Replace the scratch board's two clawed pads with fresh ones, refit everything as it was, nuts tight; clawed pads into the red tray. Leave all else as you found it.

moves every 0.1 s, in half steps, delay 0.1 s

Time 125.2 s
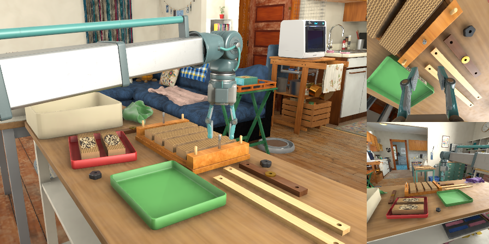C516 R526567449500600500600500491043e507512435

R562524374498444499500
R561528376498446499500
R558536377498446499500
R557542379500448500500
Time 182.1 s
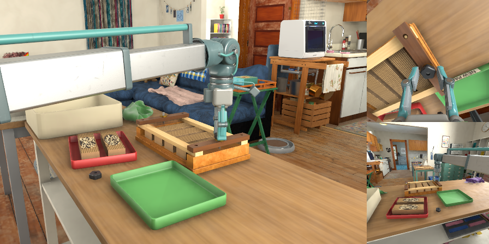C516 R526571467500600500520500402040e509516449

R500500500500364500500
R500500500500364500500
R500500500500364500500
R500500500500364500500
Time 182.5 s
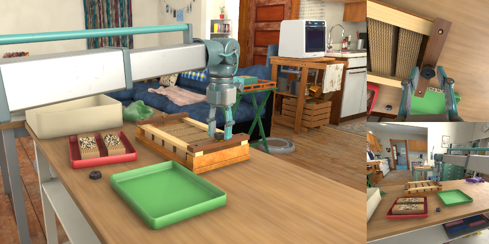C516 R526571467500600500585500448040e509516449

R500500500500364500500
R500500500500362500500
R500500500500362500500
R500500500500364500500
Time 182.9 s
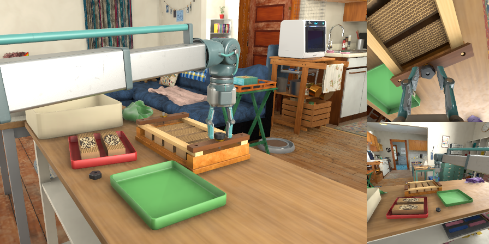C516 R526571467500600500596500528040e509516449

R500500500501364498500
R500500500501364498500
R500500500500364500500
R500500500500364500500
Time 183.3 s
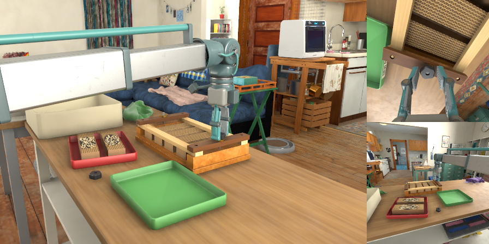C516 R526571467500600500544500590040e509516449

R500500500500368500500
R500500500500386500500
R500500500500416500487
R500500500500470500500
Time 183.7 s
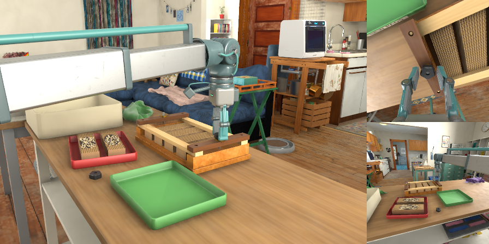C516 R526571467500600500467500595040e509516449

R500500500500524500500
R500500500500578500500
R500500500500612500500
R500500500500630500500
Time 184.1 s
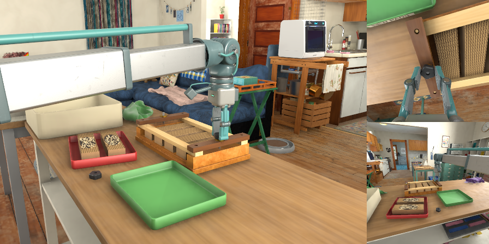C516 R526571467500600500469500595031e509516450

R500500500500636500495
R500500500500636500500
R500500500500636500500
R500500500500636500500
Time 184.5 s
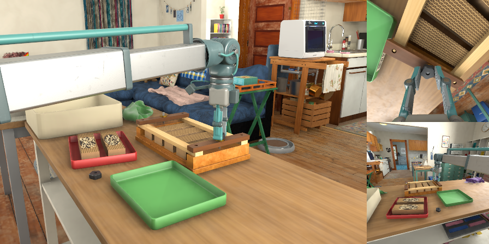C516 R526571467500600500547500588031e509516449

R500500500500638500500
R500500500500638500500
R500500500500638500500
R502500501500636500500
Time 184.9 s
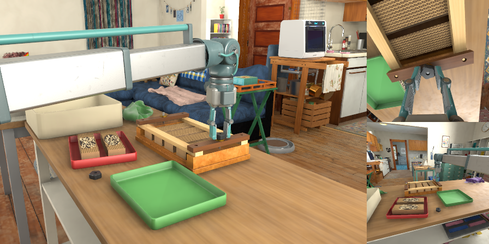C516 R526571467500600500599500515031e509516449

R502500501500636500500
R502500501500638500500
R502500501500638500500
R502500501500638500500
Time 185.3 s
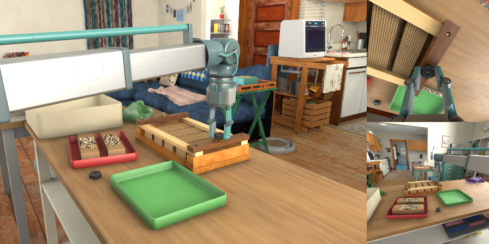C516 R526571467500600500584500445031e509516449

R502500501500636500500
R502500501500636500500
R502500501500636500500
R502500501500638500500
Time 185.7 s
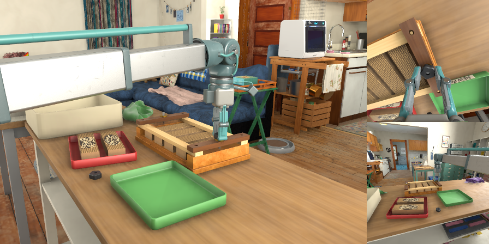C516 R526571467500600500516500401031e509516449

R502500501500638500500
R502500501500638500500
R502500501500638500500
R502500501500638500500
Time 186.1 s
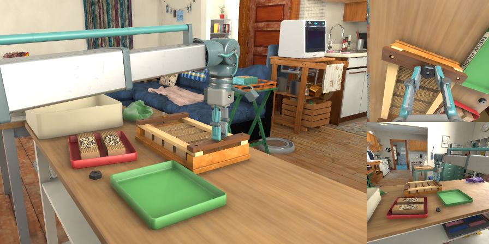C516 R526572467500600500438500422031e509516449

R502500501500636500500
R502500501500636500500
R500500500500632500500
R500500500500614500500
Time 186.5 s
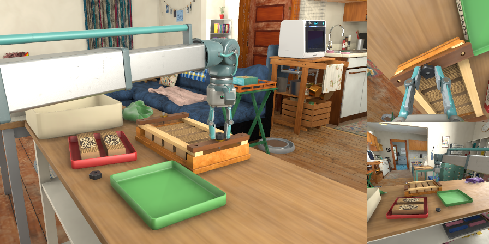C516 R526572467500600500400500493031e509516449

R500500500500588500500
R500500500500554500500
hold
hold
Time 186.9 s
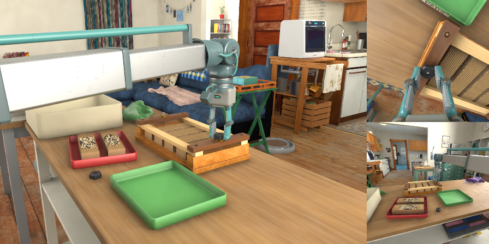C516 R526572467500600500414500551031e509516449

hold
hold
R500500500500498500510
R500500500500492500509
R500500500500474500500
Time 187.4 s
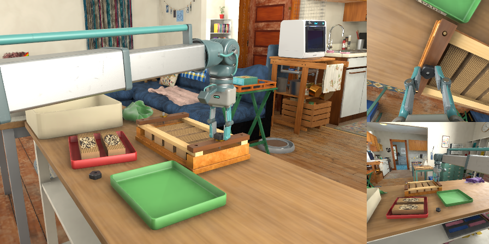C516 R526572467500600500414500552031e509516449

R500500500500450500500
R500500500500416500500
R500500500500388500500
R500500500500372500500
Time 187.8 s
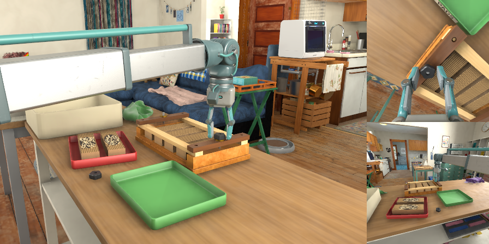C516 R526572467500600500402500519040e509516449

R500500500500368500500
R500500500500366500500
R500500500500366500500
R501500498500366500500
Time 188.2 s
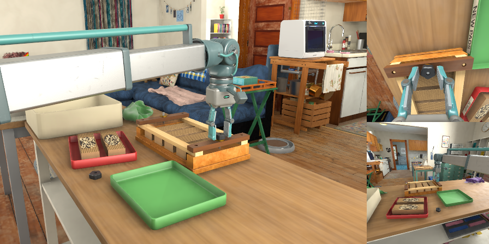C516 R526572467500600500418500443040e509516449

R501500498500366500500
R500500500500366500500
R500500500498364499500
R500500500498364499500
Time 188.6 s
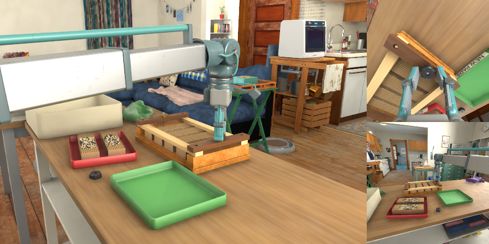C516 R526572467500600501486501401040e509516449

R500500500500366500500
R500500500500366500500
R500500500500370500500
R500500500500388500500
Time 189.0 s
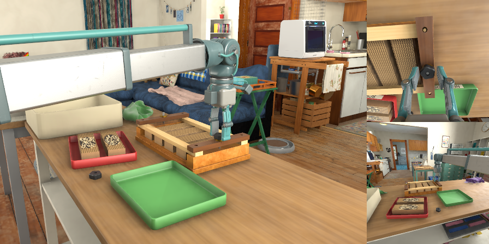C516 R526572467500600500563500422040e509516449

R500500500500416500484
R500500500500470500500
R500500500500524500500
R500500500500572500500
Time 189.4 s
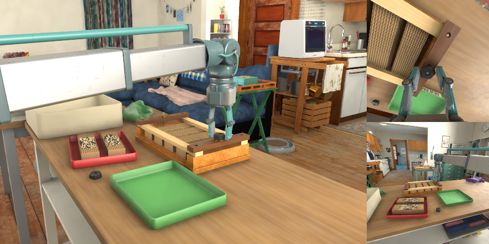C516 R526572467500600500589500454033e509516449

R502500501500598500500
R500500500500612500500
R500500500500616500500
R500500500500618500490
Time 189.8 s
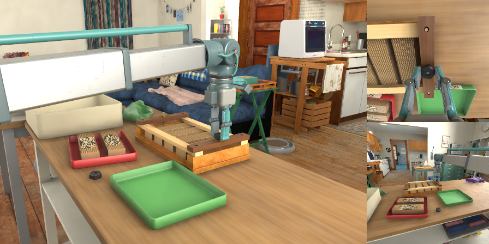C516 R526572467500600500550500413030e509516449

R500500500500620500500
R500500500500622500500
R500500500500622500490
R500500500500620500490
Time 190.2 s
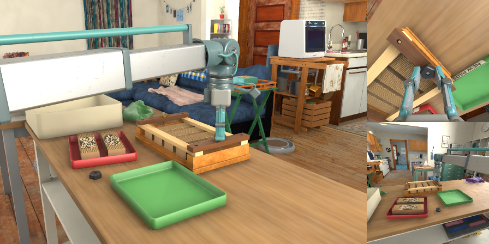C516 R526572467500600500482500402032e509516449

R500500500500616500490
R500500500500604500490
R500500500500588500490
R500500500500570500500
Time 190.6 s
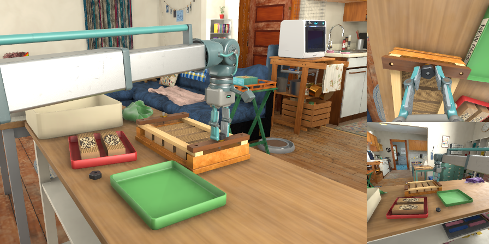C516 R526572467500600500425500434032e509516450

R500500500500556500500
R500500500500546500500
R502500501500538500500
R500500500500526500500
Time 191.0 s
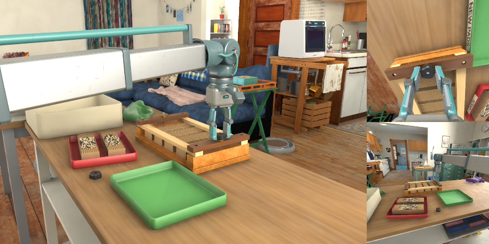C516 R526572467500600500408500460032e509516450

hold
hold
hold
R500500500500502500512
hold
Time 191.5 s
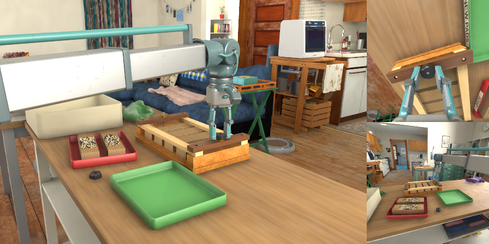C516 R526572467500600500406500467031e509516450

hold
hold
hold
hold
